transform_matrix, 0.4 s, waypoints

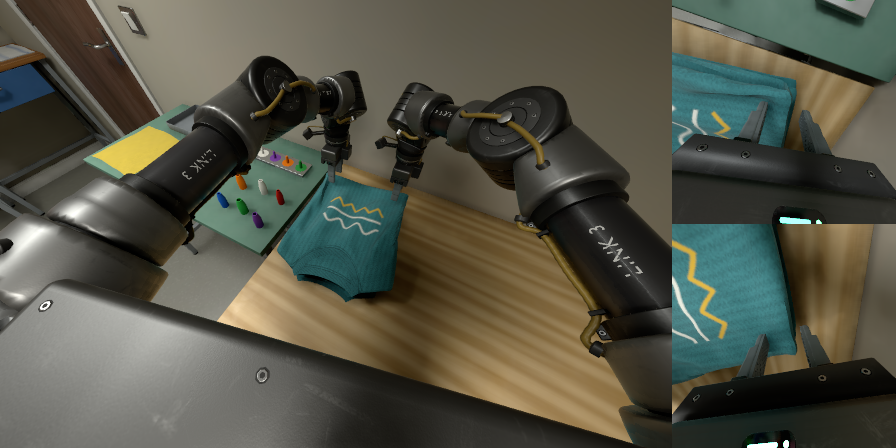R 652 -40 905, -3 1 -100, 98 -18 -3, 45. L 684 164 901, -3 1 -100, 98 -17 -4, 45. Base. Head 14 54. Camera 121 18 1429, 56 14 -81, 25 -97 0
right matrix: 0.178 0.984 -0.030 0.652 0.984 -0.178 0.007 -0.040 0.001 -0.031 -1.000 0.905; gripper: 0.045
left matrix: 0.172 0.985 -0.035 0.684 0.985 -0.172 0.012 0.164 0.006 -0.036 -0.999 0.901; gripper: 0.045
base: 0.000 0.000 0.000
head: 0.251 0.950

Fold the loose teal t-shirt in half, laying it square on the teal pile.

right matrix: 0.174 0.984 -0.029 0.608 0.985 -0.173 0.007 -0.036 0.002 -0.029 -1.000 0.995
left matrix: 0.168 0.985 -0.033 0.640 0.986 -0.168 0.012 0.169 0.006 -0.035 -0.999 0.992
